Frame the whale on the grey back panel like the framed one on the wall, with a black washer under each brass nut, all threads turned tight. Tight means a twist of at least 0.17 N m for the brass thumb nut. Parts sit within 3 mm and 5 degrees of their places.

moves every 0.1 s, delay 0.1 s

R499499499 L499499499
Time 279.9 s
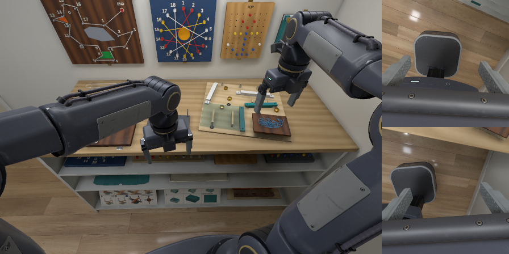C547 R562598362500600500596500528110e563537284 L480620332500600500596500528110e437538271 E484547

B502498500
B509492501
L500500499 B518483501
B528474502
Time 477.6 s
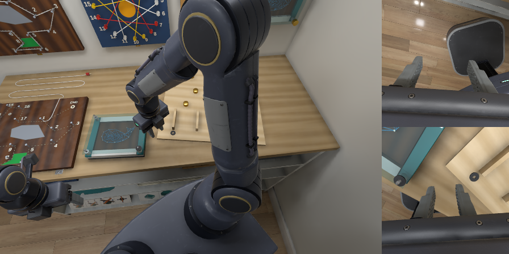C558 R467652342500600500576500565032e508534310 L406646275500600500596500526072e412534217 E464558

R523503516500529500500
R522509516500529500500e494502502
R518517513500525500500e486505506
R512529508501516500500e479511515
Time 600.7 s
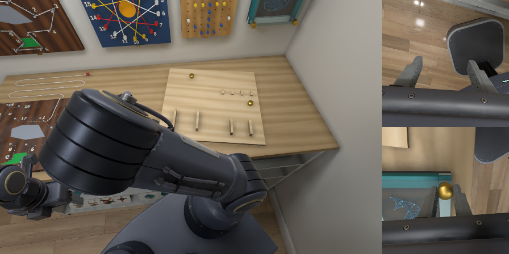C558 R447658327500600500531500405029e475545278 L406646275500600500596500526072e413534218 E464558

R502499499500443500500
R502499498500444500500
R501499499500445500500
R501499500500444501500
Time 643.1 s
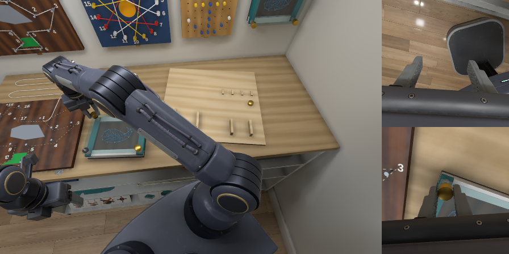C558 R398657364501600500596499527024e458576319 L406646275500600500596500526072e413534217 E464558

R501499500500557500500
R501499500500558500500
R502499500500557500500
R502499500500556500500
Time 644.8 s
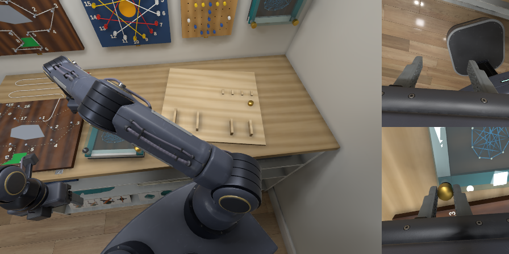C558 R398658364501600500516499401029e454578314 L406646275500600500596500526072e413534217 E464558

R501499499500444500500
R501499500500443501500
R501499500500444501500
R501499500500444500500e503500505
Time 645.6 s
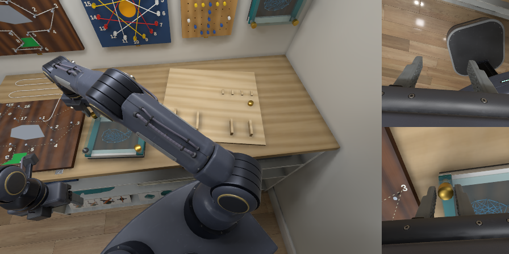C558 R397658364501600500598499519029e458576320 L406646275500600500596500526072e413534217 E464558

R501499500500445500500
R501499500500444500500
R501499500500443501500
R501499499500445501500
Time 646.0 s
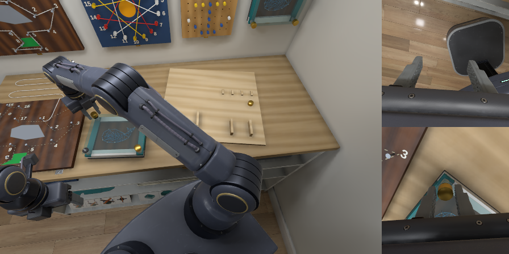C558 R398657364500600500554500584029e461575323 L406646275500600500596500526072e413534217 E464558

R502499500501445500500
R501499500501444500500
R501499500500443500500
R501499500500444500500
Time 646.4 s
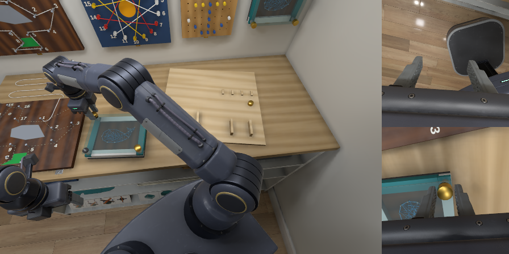C558 R397658364500600500479500598029e463576326 L406646275500600500596500526072e413534217 E464558

R501499499500444501500e503501505
R502499499500444501500
R502499499500443500500
R501499499500444500500
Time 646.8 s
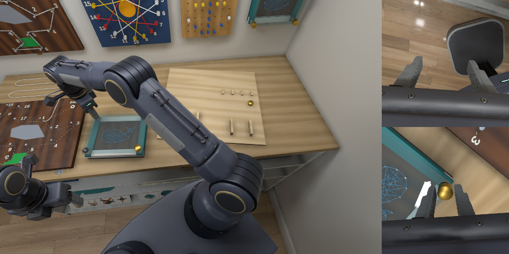C558 R398657364499600500415500553029e465576329 L406646275500600500596500526072e413534217 E464558

R501500500500444500500
R501499500500444500500
R501499499500448501500
R501499499500466501500
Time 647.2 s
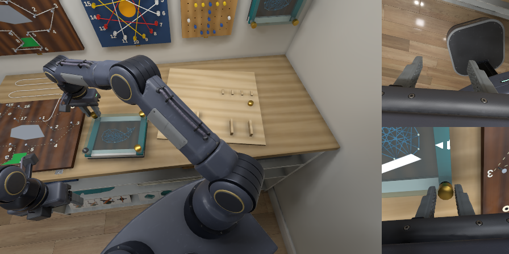C558 R397657364500600499403500476029e466577332 L406646275500600500596500526072e413534217 E464558

hold
R501499499500498500500
hold
R501499500500500500471
R501499500500502500500
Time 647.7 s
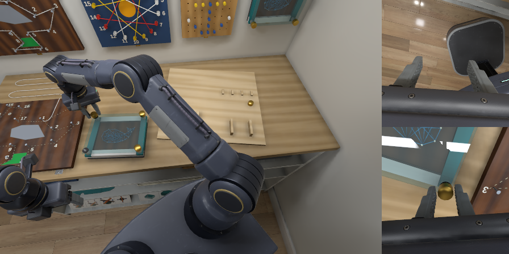C558 R398657364500600499410500457029e467577333 L406646275500600500596500526072e413534217 E464558

R501499500500507500500
R501499499500525500500
R501499499500544500500
R501500499500555500500
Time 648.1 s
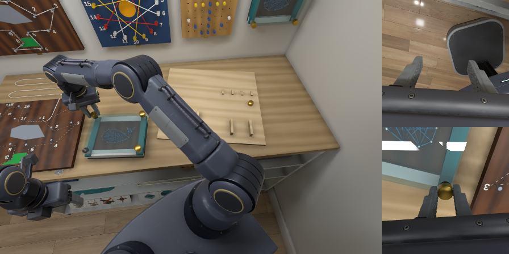C558 R398657364500600499402500478024e466577331 L406646275500600500596500526072e413534217 E464558

R501500499500556500500
R501500499500556500500
R501500499500557500500
R501500500500556500500
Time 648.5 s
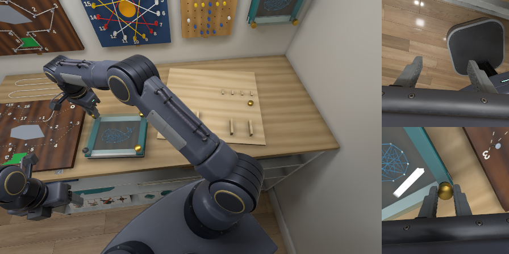C558 R398657364499600500417499556024e464575328 L406646275500600500596500526072e413534217 E464558

R501500500500555500500
R501500500500557500500
R501500500499556500500
R501500500499556500500
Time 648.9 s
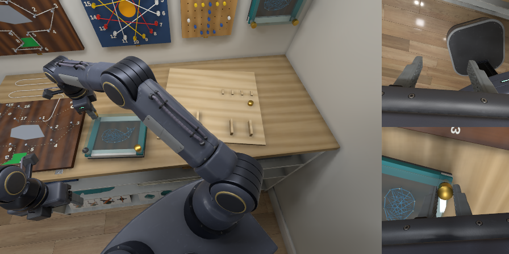C558 R398657364499600501481499598024e462575325 L406646275500600500596500526072e413534217 E464558

R501500500500556500500e492502490
R501500500500557500500
R501500500500556500500
R501500500500556500500
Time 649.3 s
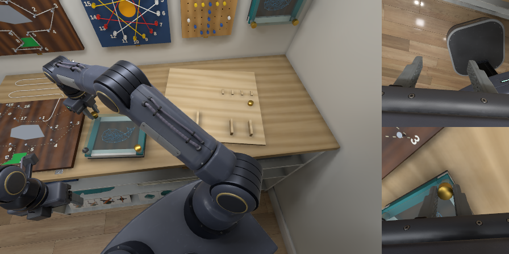C558 R398657364500600501558500582024e460575322 L406646275500600500596500526072e413534217 E464558

R501500500500556500500
R501500500500556500500
R501500500500555500500
R501500500500557500500
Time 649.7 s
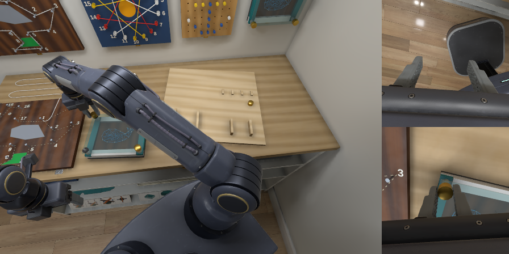C558 R398657364500600500599500516024e458576319 L406646275500600500596500526072e413534217 E464558

R501500500500557500500
R501500499500556500500
R501500499500557500500
R501500499500556500500e493505492
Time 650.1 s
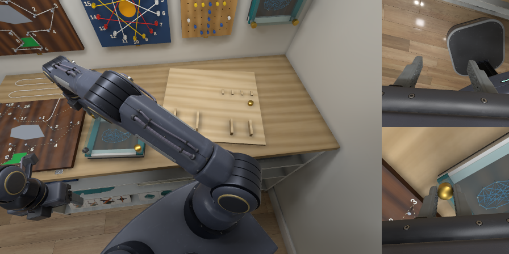C558 R398657364501600500580500440024e456577316 L406646275500600500596500526072e413534217 E464558

R501500499500556500500
R501500499500557500500
R501500499499553500500
R501500499499535500500
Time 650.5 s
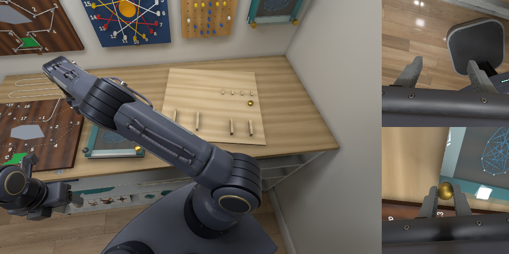C558 R398657364500600500513500401024e454578313 L406646275500600500596500526072e413534217 E464558

hold
R501500499500502500500
hold
hold
R501500499500498500510
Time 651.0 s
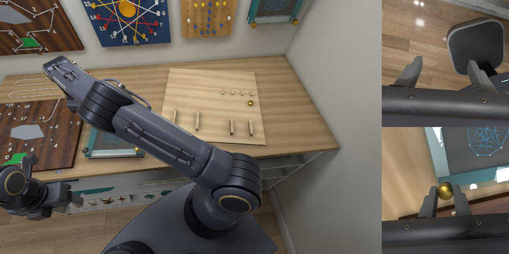C558 R397657364500600500492500400024e453579313 L406646275500600500596500526072e413534217 E464558

R501500499500493500505
R501500499500475500500
R501500499500455500500
R502499501500445501500
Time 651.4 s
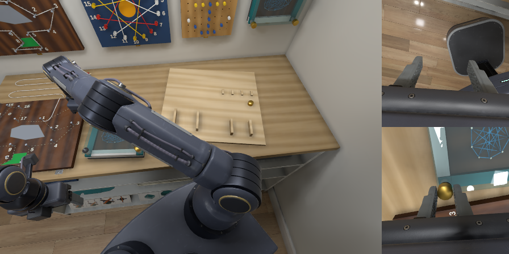C558 R397658364501600499515499401034e454578314 L406646275500600500596500526072e413534217 E464558

R502498501500443501500
R502499500500444500500
R501499500500443500500e502501505
R501499500500444501500
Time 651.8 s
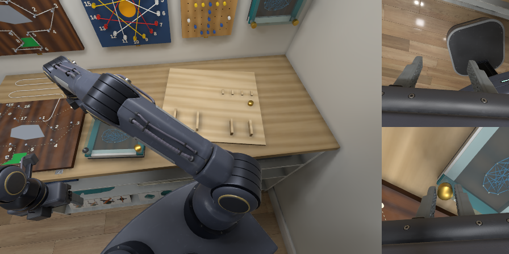C558 R398658364501600500582499442029e456577317 L406646275500600500596500526072e413534217 E464558

R501499499500444501500
R501499499500444500500
R501500500500444500500
R502499500500444500500
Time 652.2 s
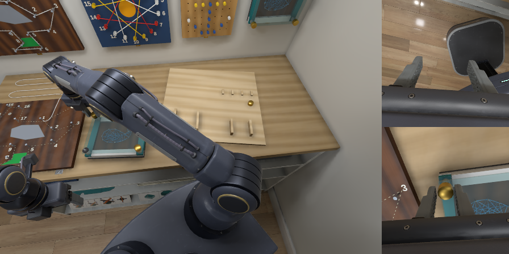C558 R398658364501600500598499519029e458576319 L406646275500600500596500526072e413534217 E464558

R502499500501444500500
R501499500501444501500
R501499500500444501500
R501499499500443500500
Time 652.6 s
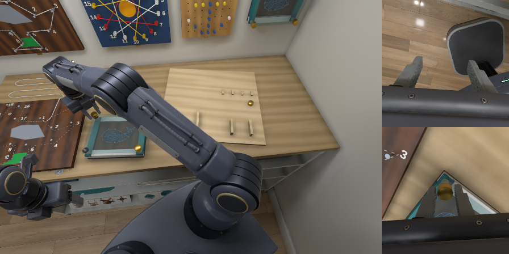C558 R397658364500600501556500583029e461575323 L406646275500600500596500526072e413534217 E464558

R501499499500444500500
R501499499500444500500
R502499500500445500500
R501499500501445500500
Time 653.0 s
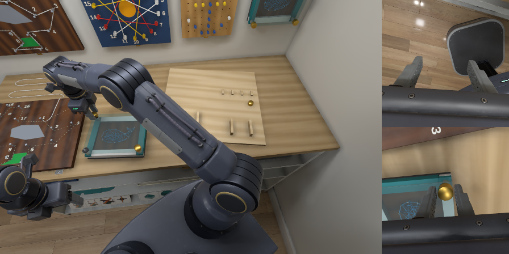C558 R398658364500600500479500598029e463575326 L406646275500600500596500526072e413534217 E464558

R501499500501443500500
R501500500500443500500
R501500499500444500500
R501499499500444501500e503502506
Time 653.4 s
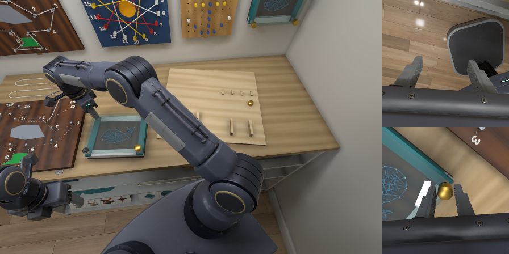C558 R397658364500600500415500553029e465576330 L406646275500600500596500526072e413534217 E464558

R502499499500444501500
R502499499500443500500
R501499500500448500500
R501499500500466500500
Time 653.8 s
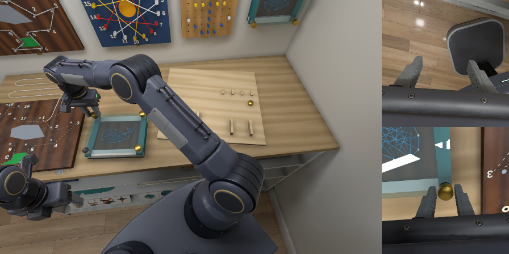C558 R398657364500600500403500475029e466577332 L406646275500600500596500526072e413534217 E464558

hold
hold
hold
R501500500500502500471
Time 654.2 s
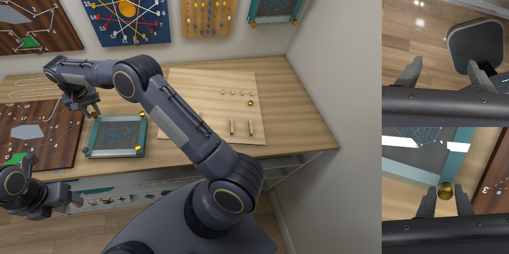C558 R398657364500600499410500457029e467577333 L406646275500600500596500526072e413534217 E464558

R501500500500507500500
R501499499500525500500
R501499499500544500500
R501499499500554500500
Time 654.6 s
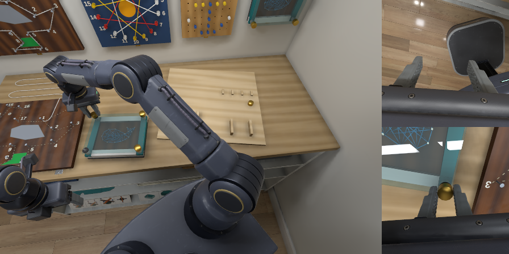C558 R398658364500600500401500489024e466577332 L406646275500600500596500526072e413534217 E464558

R501499499500556500500
R501499499500557500500
R501499500500556500500
R501499500500557500500
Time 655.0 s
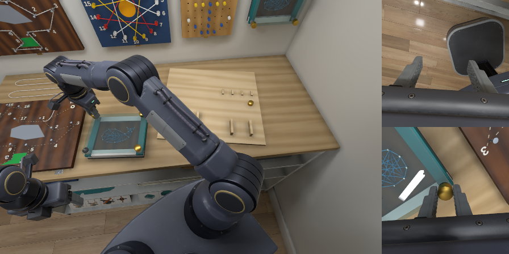C558 R398658364499600500423500564024e464576329 L406646275500600500596500526072e413534217 E464558

R501499500500555500500
R501499499500556500500
R501499499500556500500
R501499499500557500500e492501490
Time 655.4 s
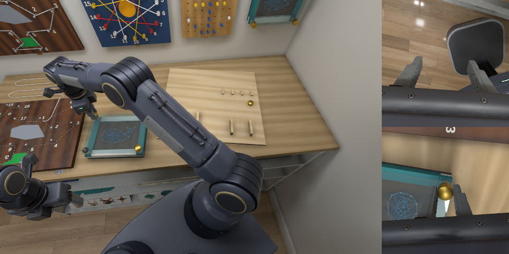C558 R398658364500600501492499600024e462575325 L406646275500600500596500526072e413534217 E464558

R501499499499556500500
R501499499499556500500
R501499499500556500500
R501499499500555500500
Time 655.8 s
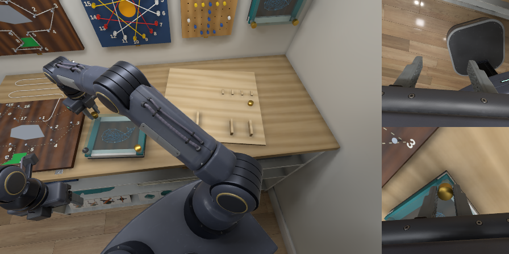C558 R398658364500600501565499576024e460575322 L406646275500600500596500526072e413534217 E464558

R501499499500556500500
R501499499500557500500
R501499499499556500500
R501499499499557500500
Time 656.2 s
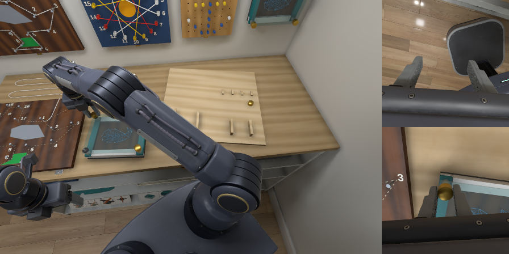C558 R398658364500600500600500506024e458576319 L406646275500600500596500526072e413534217 E464558

R501500499500557500500e493505491
R501500499500556500500
R501500499500556500500
R501500499500557500500
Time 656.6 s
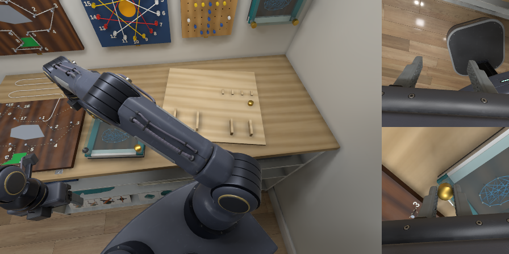C558 R398658364500600500574500432024e455577315 L406646275500600500596500526072e413534217 E464558

R501500499500556500500
R501500499500557500500
R501500499500553500500
R501500499499535500500
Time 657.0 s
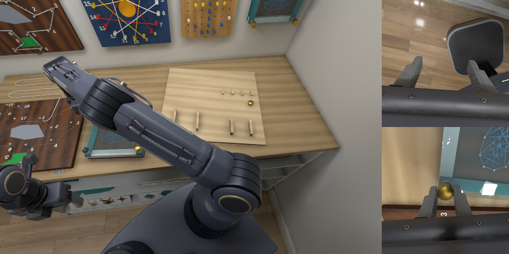C558 R398658364500600500505500400024e454578313 L406646275500600500596500526072e413534217 E464558

hold
hold
R501500499500500500500
hold
hold
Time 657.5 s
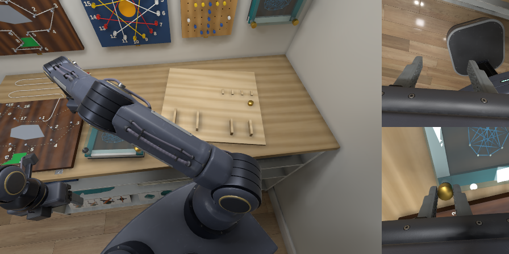C558 R398658364500600500492500400024e453579313 L406646275500600500596500526072e413534217 E464558

R501500499500497500510
R501500499500492500505
R501500499500474500500
R502499500500456500500
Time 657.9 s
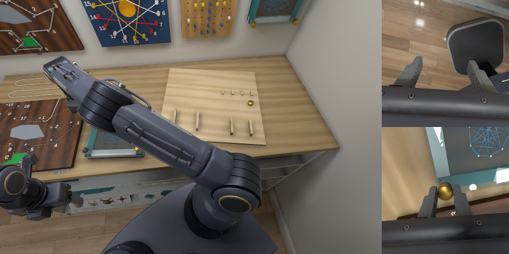C558 R397658363500600500500500400034e454578313 L406646275500600500596500526072e413534217 E464558

R502498501500445500500
R502499501500443500500e503499506
R501499500500444500500
R501499500500444501500
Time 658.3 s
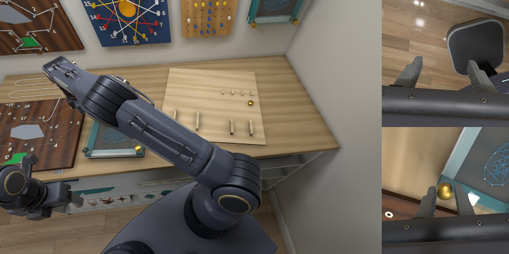C558 R398658364501600500569499428029e455577316 L406646275500600500596500526072e413534217 E464558

R501499500500444501500
R502499500500445500500
R502499499500444500500
R501499500500444500500
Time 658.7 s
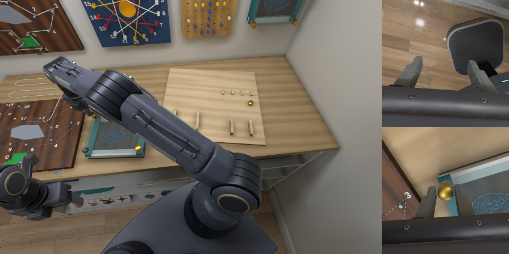C558 R398658364501600500600499498029e458576319 L406646275500600500596500526072e413534217 E464558

R501499500500443500500
R501499500500444500500
R501499500500445501500
R501499499500444501500
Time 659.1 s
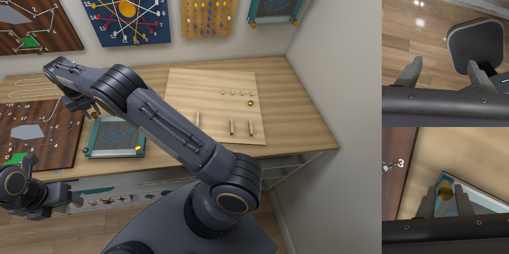C558 R398658364501600500571499570029e460576322 L406646275500600500596500526072e413534217 E464558

R502499499501443500500e503500505
R502500500501445500500
R501499499500444500500
R501499500500444500500
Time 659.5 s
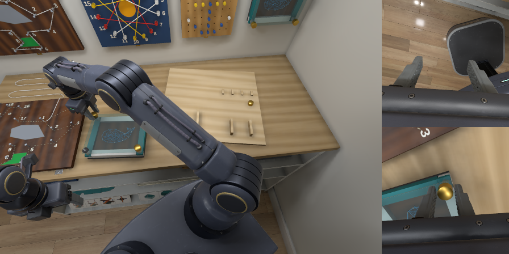C558 R398658364500600501498499600029e462575325 L406646275500600500596500526072e413534217 E464558

R501499500500444500500
R501499500500444501500
R501499500500443501500
R501499500500443500500
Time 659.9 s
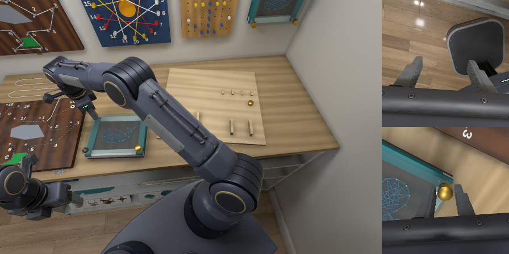C558 R398658364499600500427500569029e464576329 L406646275500600500596500526072e413534217 E464558

R501500499501444500500
R502500499500443500500
R502499499500443501500
R501499500500447500500
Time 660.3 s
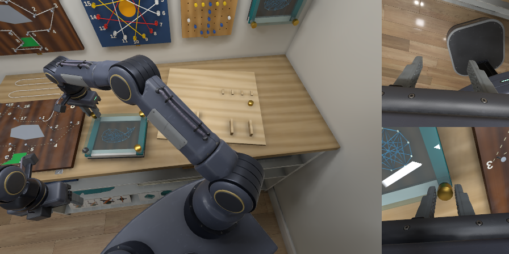C558 R398658364500600500400500495029e466577332 L406646275500600500596500526072e413534217 E464558

R501499500500466500500
R501500499500487500500
hold
hold
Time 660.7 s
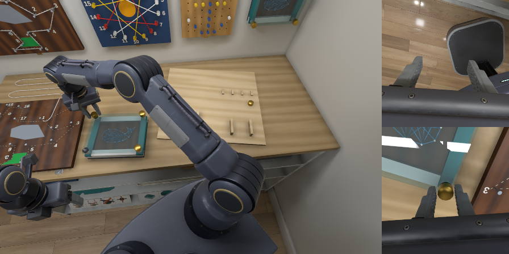C558 R398658364500600499410500456029e467578333 L406646275500600500596500526072e413534217 E464558

R501499499500502501471
R501499499500507500500
R501499500500525500500
R501499500500544500500
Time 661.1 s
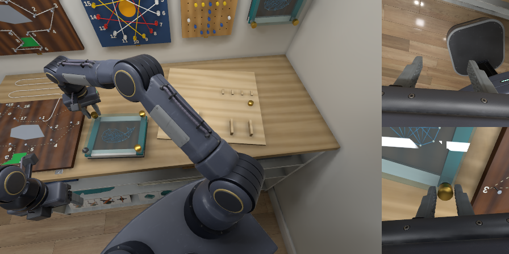C558 R398658364500600499407500464024e467577333 L406646275500600500596500526072e413534217 E464558

R501499500500554500500e494497490
R501499500500556500500
R501499500500556500500
R501499500500556500500
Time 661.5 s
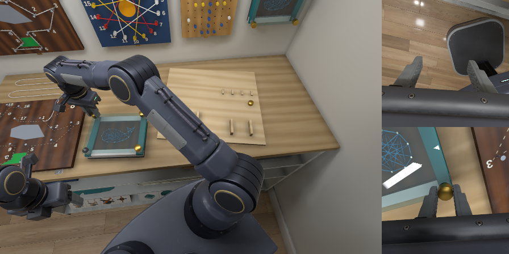C558 R398658364499600500407500537024e465576329 L406646275500600500596500526072e413534217 E464558

R501499500500557500500
R501500500500555500500
R501500500500556499500
R501500500500556499500
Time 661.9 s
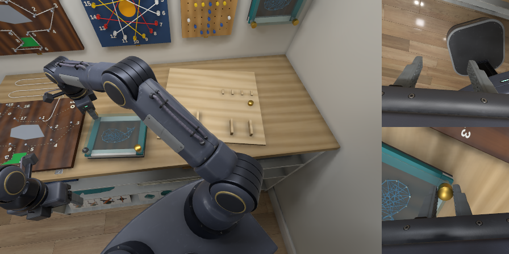C558 R397658364499600500462499592024e462575326 L406645275500600500596500526072e413534217 E464558

R501500500500557500500
R501500499500556500500
R501500499500557500500
R501500499500557500500
